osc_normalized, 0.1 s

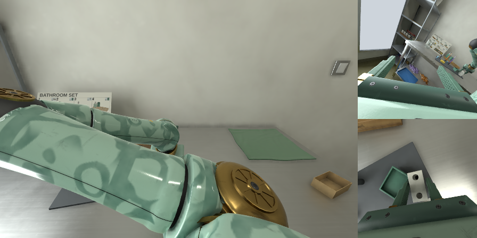R 271 -514 59, 8 -41 -91, -97 -22 1, 43. L 365 381 193, 74 -66 -12, -62 -74 27, 110. Base. Head -75 23. Camera 118 -89 445, 24 -89 -38, -96 -26 0

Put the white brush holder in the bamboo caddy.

[-0.005, 0.000, -0.004, 0.000, 0.000, 0.000, 0.21, 0.000, 0.000, 0.000, 0.000, 0.000, 0.000, -1.00, 0.000, 0.000, 0.000, 0.000, 0.000]
